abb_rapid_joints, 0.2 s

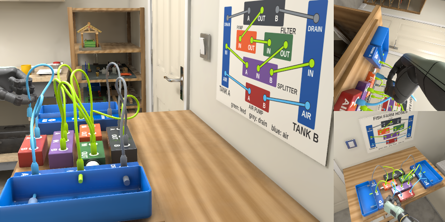R joints -40 -2 124 -36 -58 -40, 576 222 140, 79 -45 -42, 52 85 7, 0, tips 22 46 130, 25 63 131, 8 54 76, -13 51 68. Torso joints 709. Base. Camera 724 -834 371, 22 94 -25, 97 -23 0
MoveAbsJ [-40.2,-1.5,123.7,-36.0,-57.5,-40.1], vmax, fine, tool0;
g_MoveTo 0.0;
Set_thumb [21.5,46.0,129.7];
Set_index [25.3,62.8,130.8];
Set_middle [7.9,53.6,76.1];
Set_ring [-13.5,51.3,67.6];
Set_torso [709.3];
Set_base [0.0,0.0,0.0];

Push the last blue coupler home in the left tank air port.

MoveAbsJ [-45.9,3.9,115.5,-51.1,-62.1,-28.8], vmax, fine, tool0;
Set_thumb [25.9,71.9,112.4];
Set_index [30.4,40.4,114.4];
Set_middle [7.9,52.8,76.9];
Set_ring [-13.4,50.7,67.9];
Set_base [-0.1,0.0,0.0];
